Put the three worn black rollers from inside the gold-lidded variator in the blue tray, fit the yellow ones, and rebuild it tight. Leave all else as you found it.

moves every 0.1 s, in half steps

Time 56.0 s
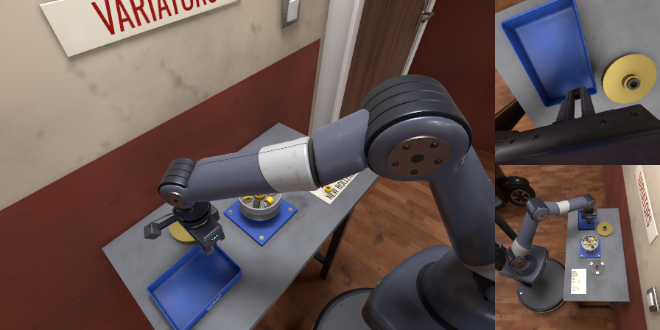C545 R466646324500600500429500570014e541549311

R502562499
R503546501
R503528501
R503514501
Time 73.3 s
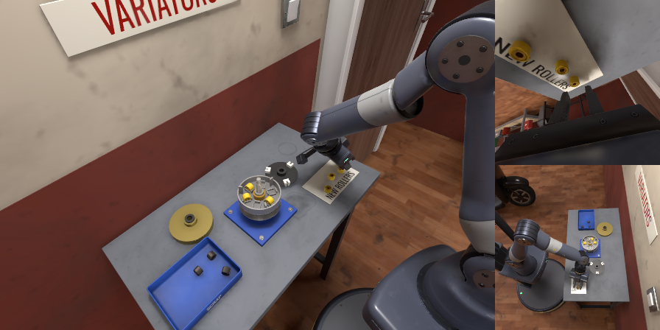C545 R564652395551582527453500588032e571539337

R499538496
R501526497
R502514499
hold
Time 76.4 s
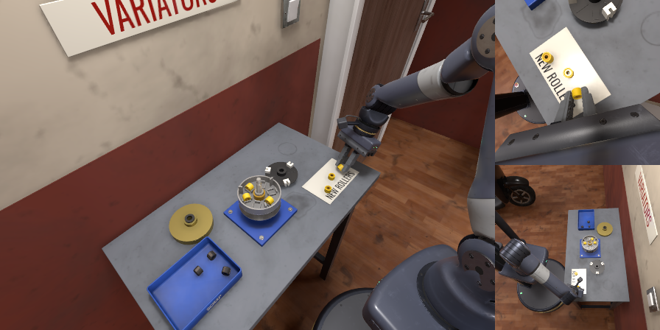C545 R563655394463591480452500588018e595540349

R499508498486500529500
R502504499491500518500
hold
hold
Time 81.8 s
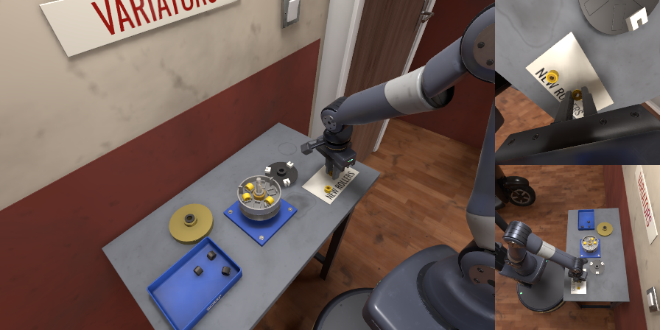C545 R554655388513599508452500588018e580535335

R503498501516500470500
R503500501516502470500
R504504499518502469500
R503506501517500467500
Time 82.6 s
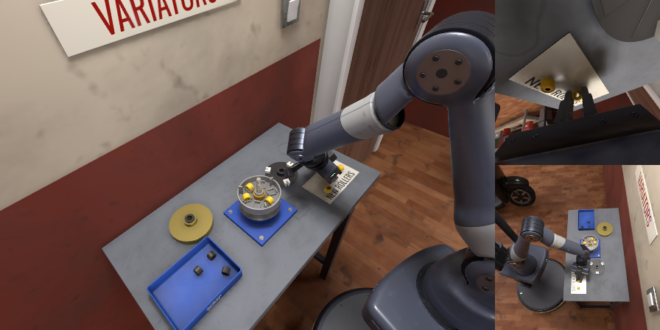C545 R555656388550582528452500588018e564542336

R502500499500500500500
hold
R502500499500500500514
hold
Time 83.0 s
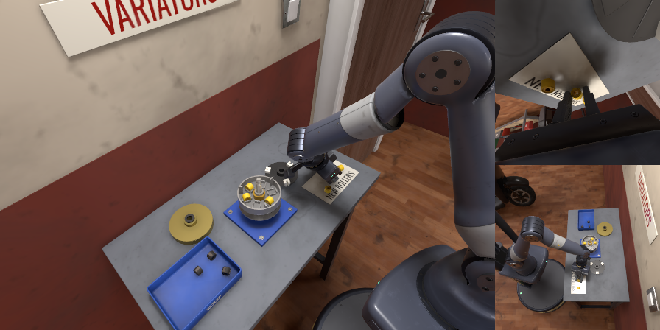C545 R555656388551582528452500588028e564542336

hold
hold
R502498499
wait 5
R503498501
hold
hold
hold
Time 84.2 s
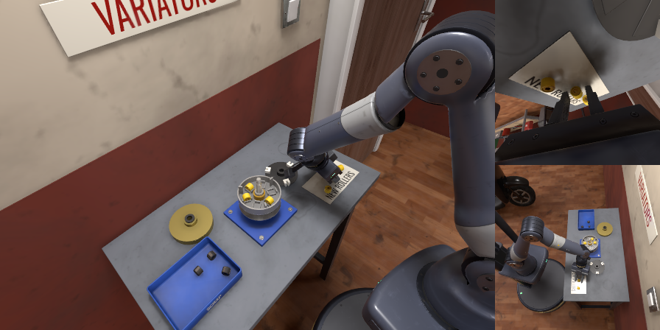C545 R555656388550582528452500588032e564542336

R502476499
R499454496
R491452475
R481468453
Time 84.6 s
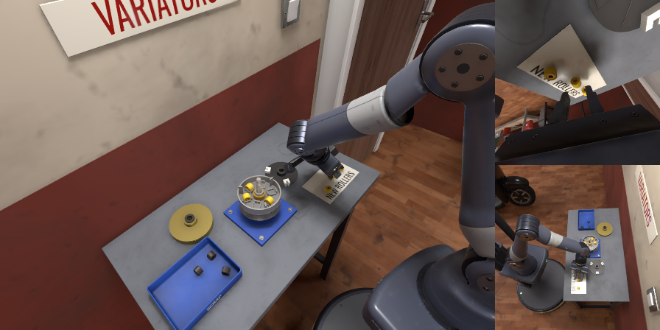C545 R554649386550582528452500588032e567538332

R476490442
R477508443
R484510465
R497504488
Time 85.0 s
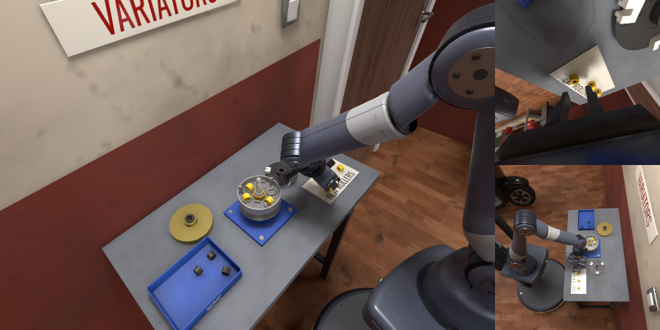C545 R549649375551582528452500588032e565537327

R502500499
hold
R503502501
R504520502
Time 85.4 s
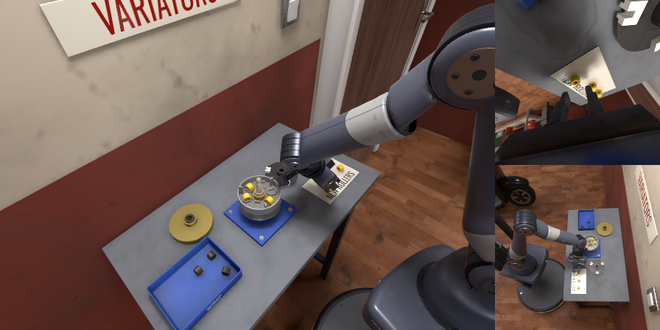C545 R549649375550582528452500588032e565537327

R504538502
R504536502
R503526501
R502514499
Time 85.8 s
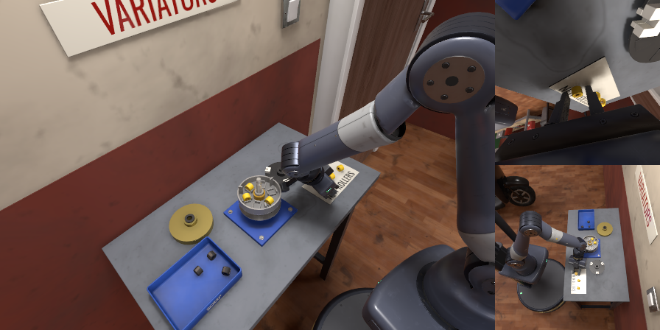C545 R550657376551582528452500588032e561540330

R502506499498498501500
hold
hold
R503498501500500500468
hold
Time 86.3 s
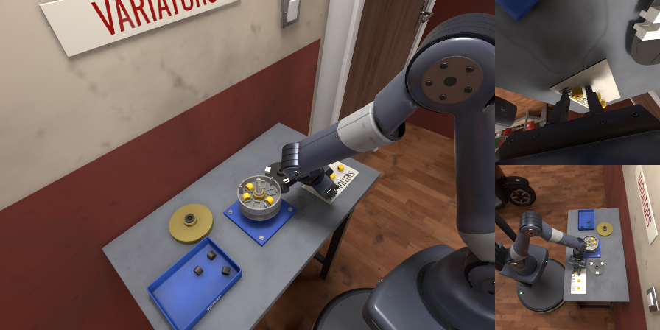C545 R550657376550582527451500587032e561541330

hold
hold
hold
hold
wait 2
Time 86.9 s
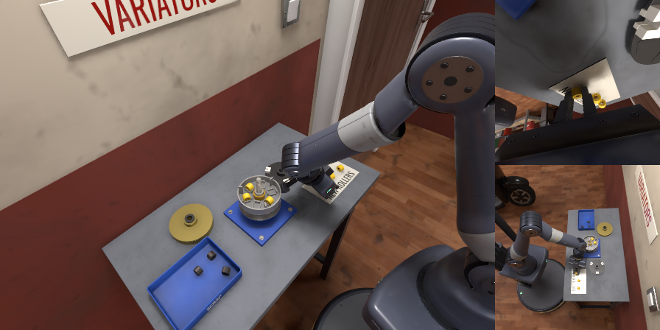C545 R550657376550582528451501587018e561540330

R500494500494500513500
R499490498486500526500
R502488499483502533500
R502490499483500533500
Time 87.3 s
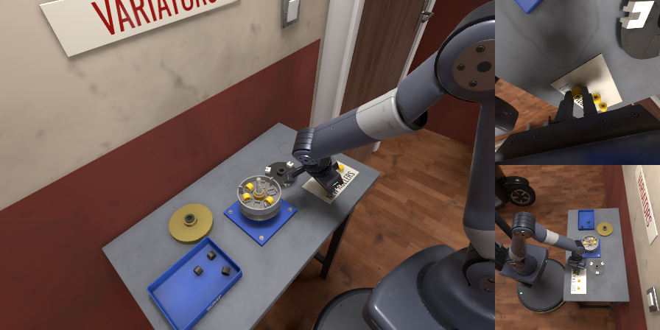C545 R550655376534592519452500588018e569536329

R502494499482500531500
R501496497482500531500
R499498498483500533500
R500498500483500533500
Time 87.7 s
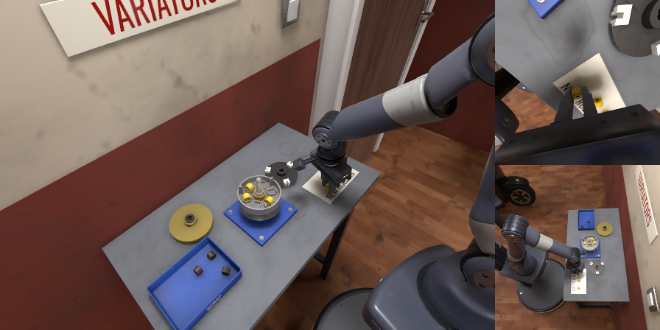C545 R549655375511599507452500588018e578533328

R500498500482500531500
R500498500482500531500
R499500498484500530500
R499498498484498530500
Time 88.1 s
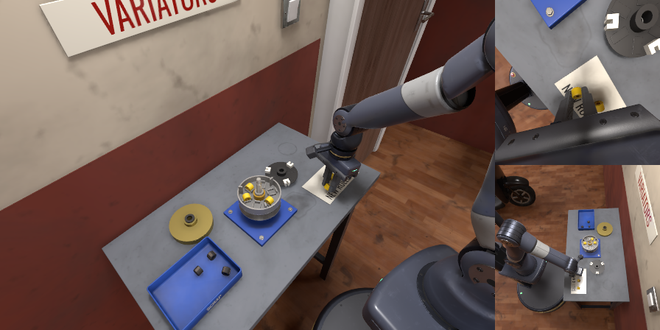C545 R549655375489599494452500588018e584532331

R501498497482498531500
R501500497483500533500
R499504498483500533500
R499506498482500531500
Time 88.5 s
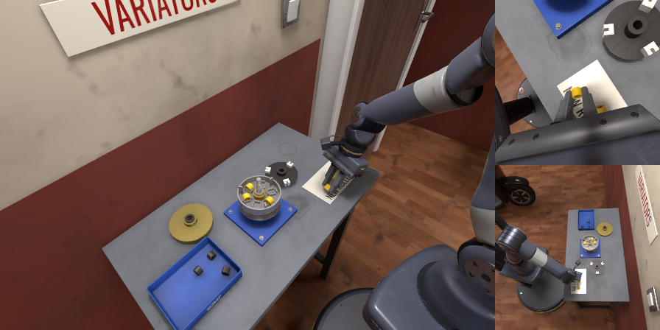C545 R549655375466592481452500588018e588534337

R498508501482500531500
R500508500486500529500
R500504500491500518500
R502500499497500507500
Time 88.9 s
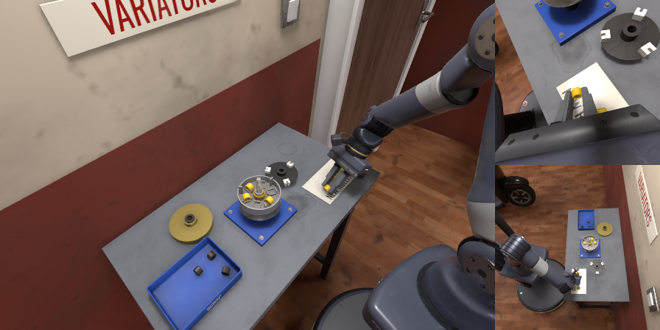C545 R548656375451583473452500588018e590538345

R501500497
hold
R500500500500500500514
R500498500
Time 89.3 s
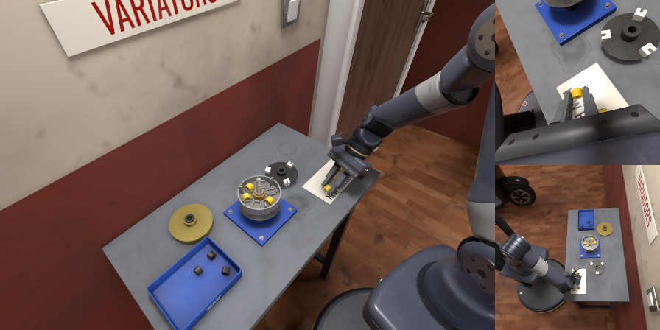C545 R548656375451583473452500588025e590538345

hold
hold
hold
hold
R502476499500500500497
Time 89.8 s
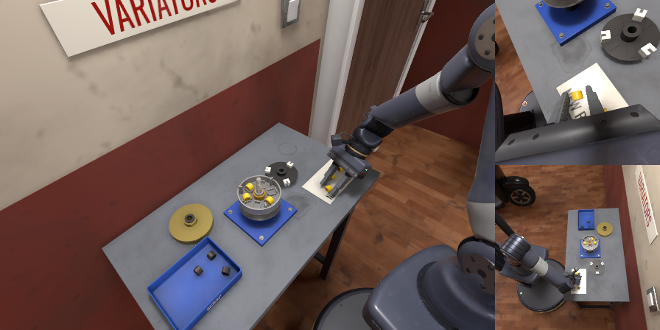C545 R548656375451583473452500588032e590538345

R502456499501504497500
R502462503504532488500
R502480506507562478500
R502490506507574474500
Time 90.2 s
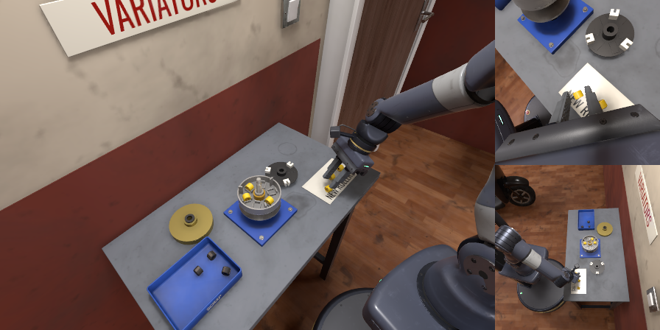C545 R548649376455589491481501598029e592532334

R503490508503574472500
R503490505498572472500
R504490502495570474500
R504490499492570477500
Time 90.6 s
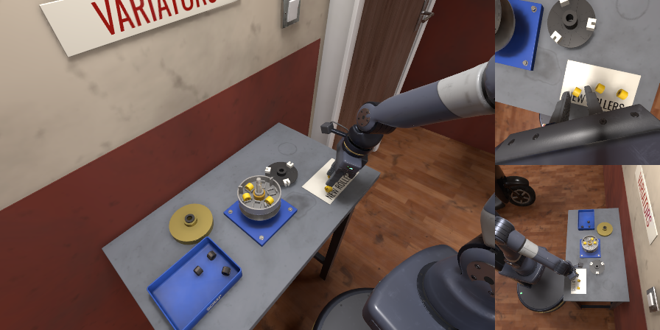C545 R549647377474596509533500594029e591528322

R504490499487574477500
R505490497484576477500
R503492493480576477500
R500494493478576481500
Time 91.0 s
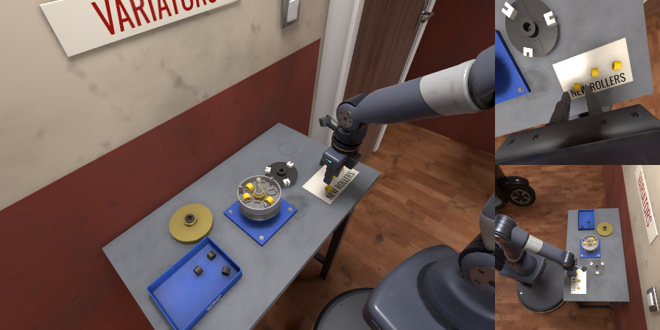C545 R549646376493600506573501568029e588528322

R501496494485554488500
R502498496494522494500
hold
R500500500
hold
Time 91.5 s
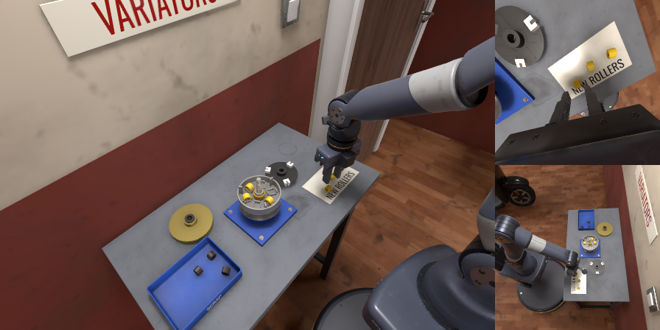C545 R549645375500600500587500549029e586529324

R500518500498502501500
R502544499
R502552499
R502542499
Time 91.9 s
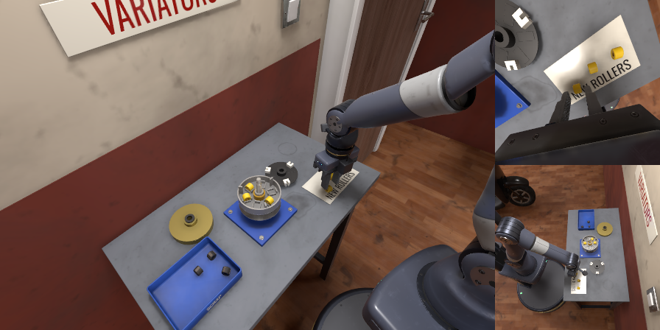C545 R549653375500600499588500548029e583532329

R500524500
hold
hold
hold
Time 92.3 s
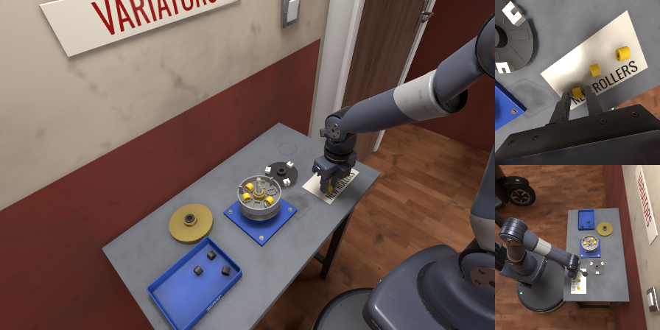C545 R549656375500600500588500548029e581533331

R502500499500500500471
hold
hold
hold
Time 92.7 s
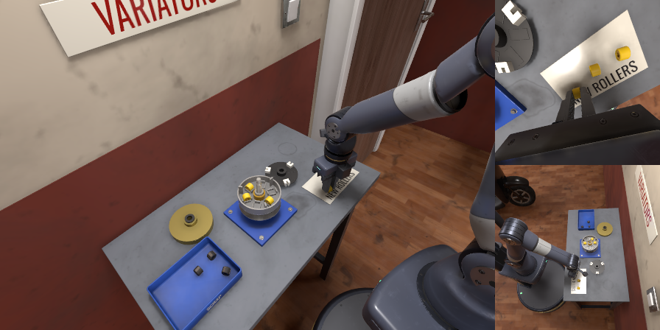C545 R549656375500600500588500548014e581533331

hold
hold
R503484501
R499466498501494502500
R486440493499464503500
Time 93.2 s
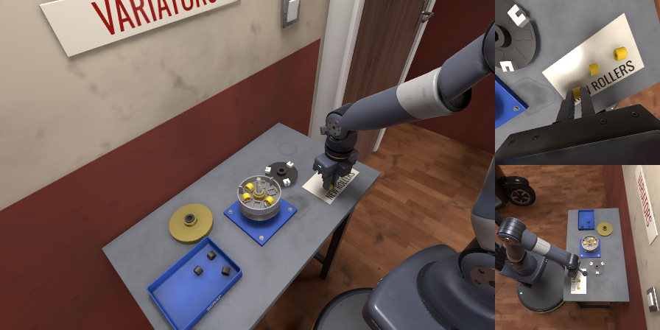C545 R549652375500600500587501549014e583531328

R470420484498430504500
R449412474495408503500
R433418465493400504500
R423426460492398503500
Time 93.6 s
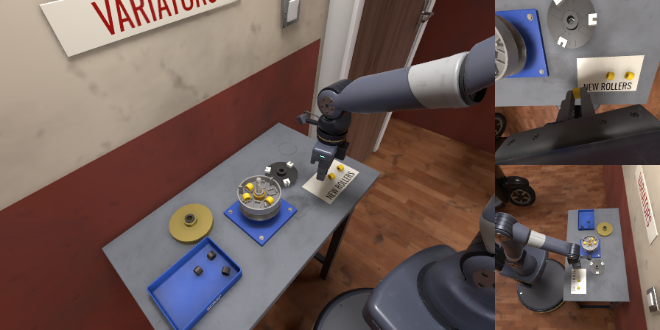C545 R541637371498600497550504586014e586528320

R420432460494400502500
R416436457493398500500
R416444457492400498500
R412450458492398498500
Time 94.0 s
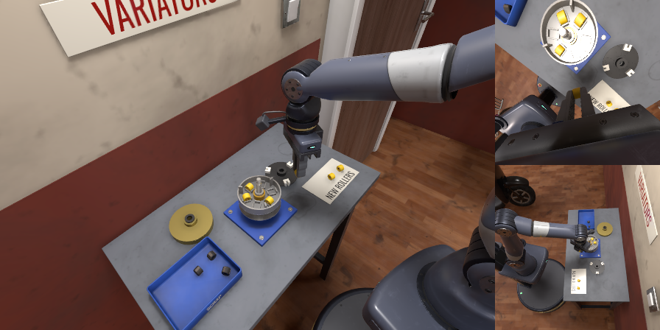C545 R521621361504599491468510594014e580529318

R412456458493400497500
R412468458495402496500
R412482458495404496500
R437514470497426495500
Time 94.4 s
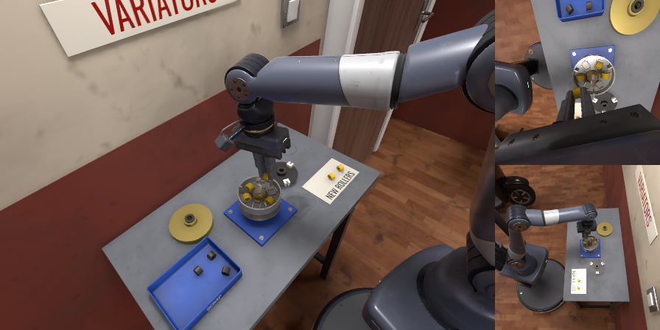C545 R501614352514599493413516547014e566534319

R464542483498448497500
R484560494500472500500
R497560499
R503540501
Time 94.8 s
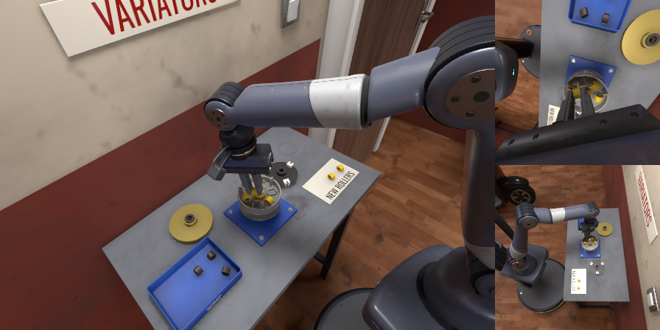C545 R496625349517598496405517524014e559538319

hold
R503498501500500500500
hold
R503500501
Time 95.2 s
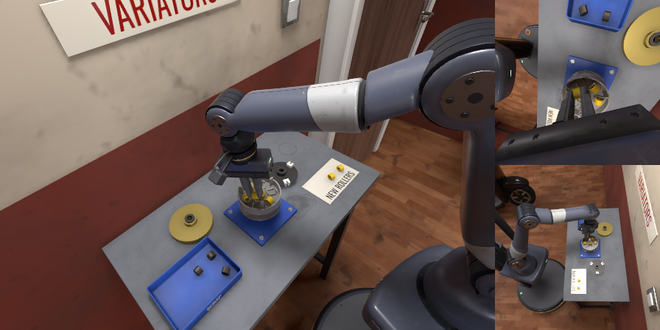C545 R496627349517598496405517524014e558539320

R504510499498498501500
R506522501498496501500
R504528502
R501526502
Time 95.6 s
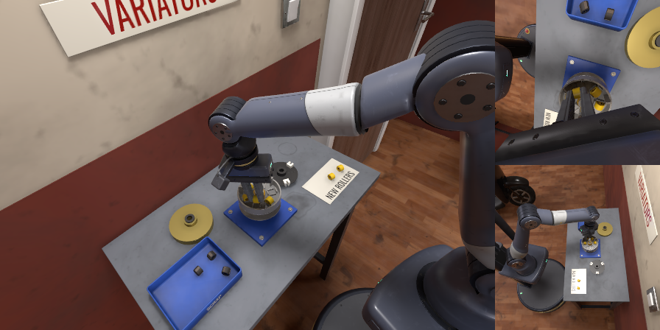C545 R496632350517598495404517523014e557540320

R500520500
R502514499
R502508499
R501506502
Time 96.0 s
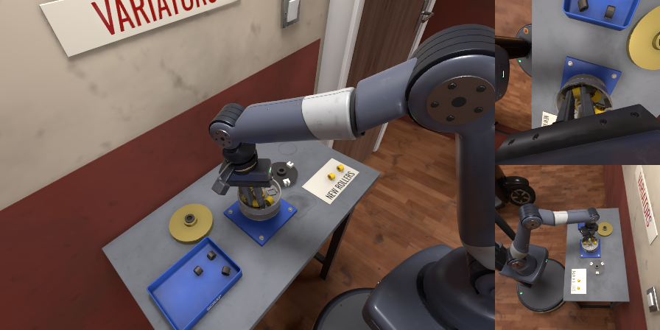C545 R496635350517598496404517523014e556541321

R498502501501504502500
R497500502502508506500
R498500501503508512500
R503502501505506518500
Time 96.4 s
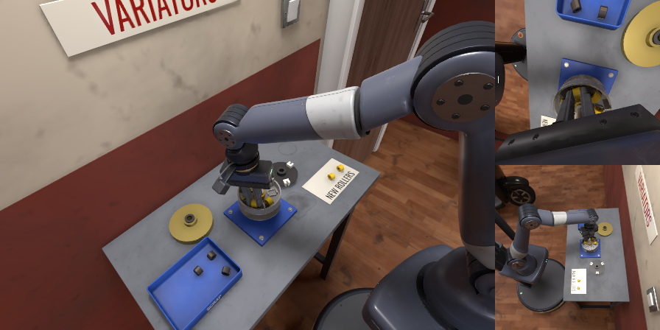C545 R495636350510599497404511528014e557540321

R504504499506502520500
R504504499507502517500
R504502499505500511500
R502498499501500504500
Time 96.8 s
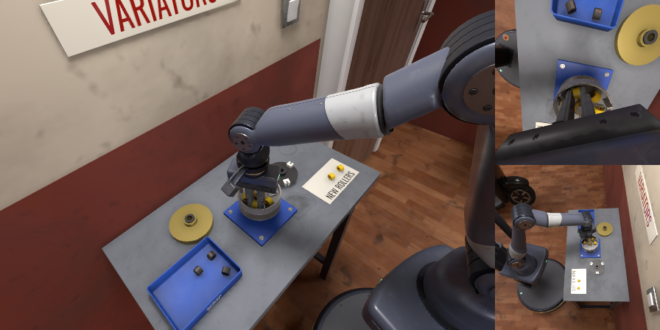C545 R495637350500600500404500529014e562536319

R502498499
hold
R503498501500500500510
R503498501500500500505
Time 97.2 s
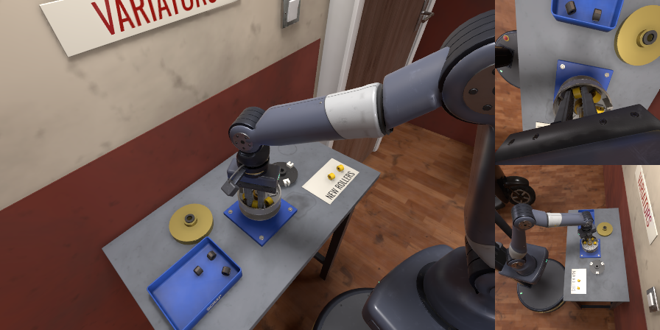C545 R495637350500600500404500529019e562536319

hold
hold
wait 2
R502476499
R503454501
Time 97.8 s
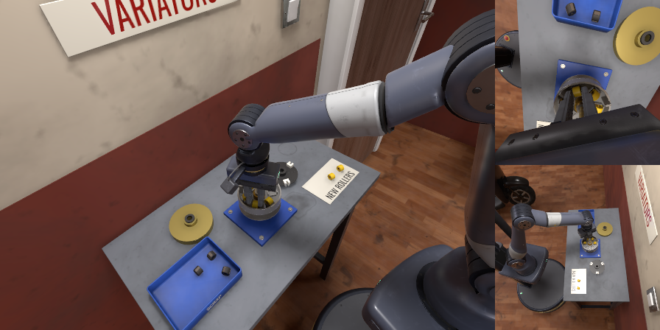C545 R495634350500600500404500529019e563536318

R504442499
R504442499500502500500
R508434502500512500500
R519434511500526500500
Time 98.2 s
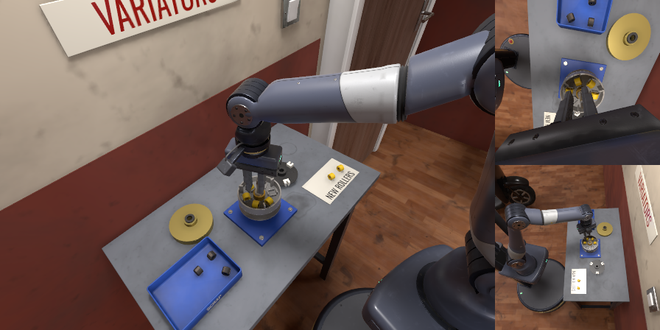C545 R496620350500600500406500535019e568533316

R550456532500556500500
R582492551500582500500
R599516562498596501500
R603530564498602501500
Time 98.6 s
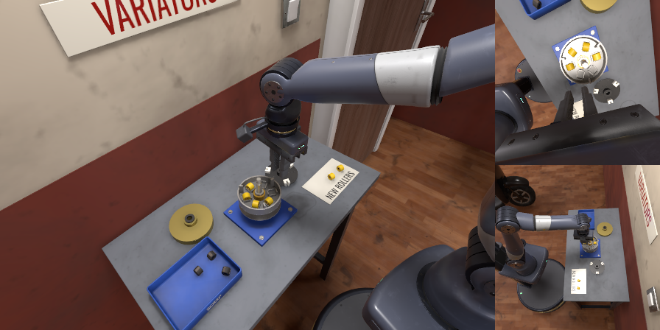C545 R513620361499600500444500583019e577530316

R603542564499606498500
R599546562499604498500
R596550561500604500500
R595552559502604499500
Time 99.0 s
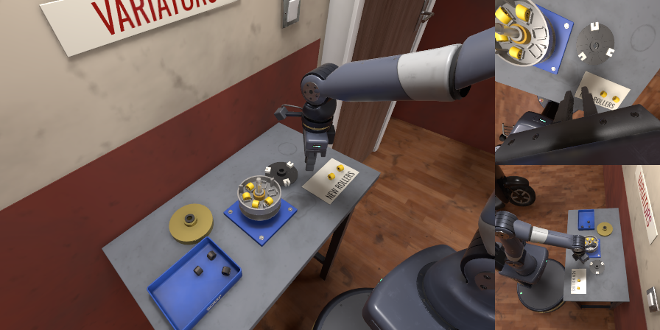C545 R534630375499600500520501598019e584529320

R598558560501608497500
R591560557500602500500
R575558548500588500500
R555550533500570500500
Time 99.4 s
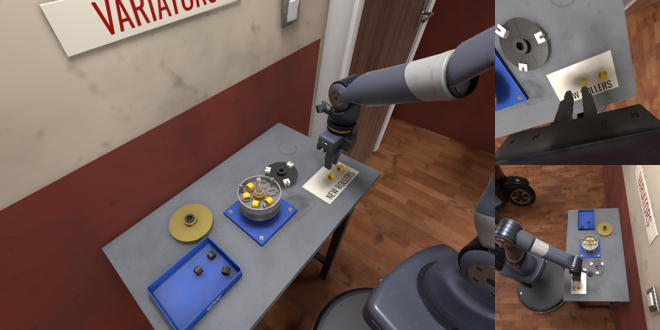C545 R552643386499600499579501561019e586531328

R530530516502540499500
R509508506502512499500
hold
hold
hold
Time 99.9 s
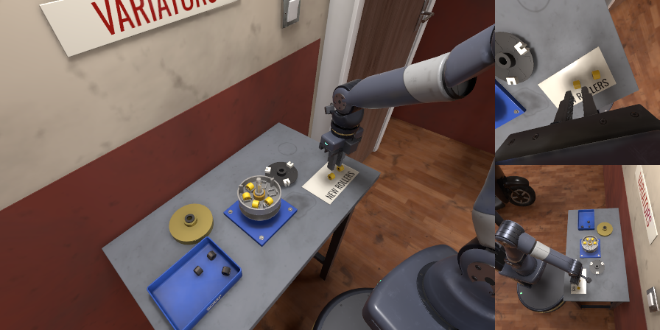C545 R554645388500600500585500552019e586532331

hold
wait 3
R499524498500502500510
R499550498
R499550498500502500500
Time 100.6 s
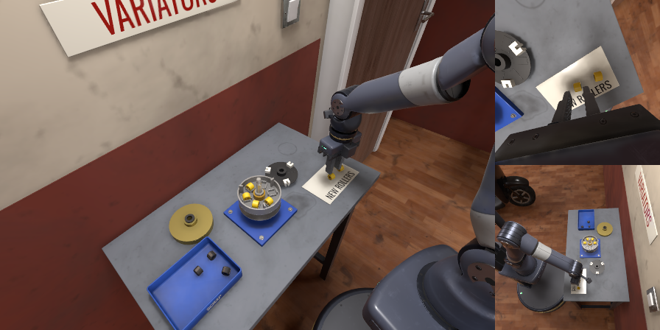C545 R554650388500600500586500551028e584533334

R502538499
R502518499
R502506499
hold
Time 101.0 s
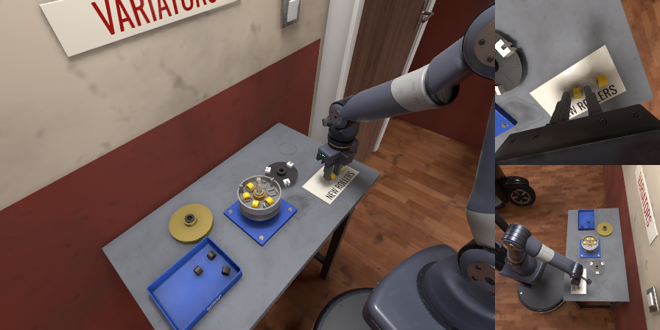C545 R554656387500600500586500551029e582535337

hold
R500498500500500500471
hold
hold
hold
